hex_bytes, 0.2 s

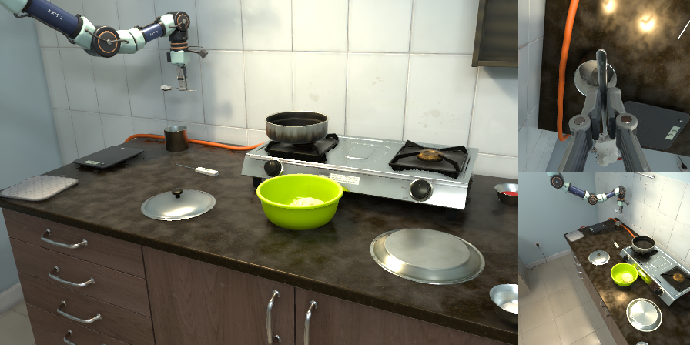R -296 297 1759, 0 100 0, -19 0 -98, 6. Base. Camera 552, -1 35 94, 100 4 0

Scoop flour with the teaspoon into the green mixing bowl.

80080276E800800800FFF800800800
